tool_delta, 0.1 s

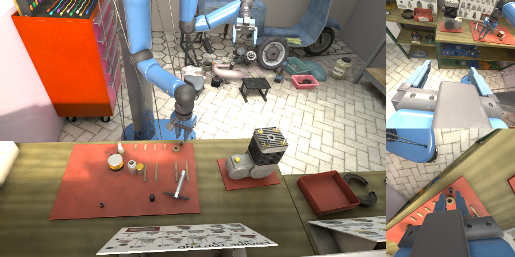R 13 737 649, 0 100 0, 92 0 -38, 25. L 300 525 1114, -3 54 -84, -100 0 4, 94. Base. Camera 803, 6 72 69, 100 -8 0

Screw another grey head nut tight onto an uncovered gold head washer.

R500500505499501503500 L500500500 B500500500
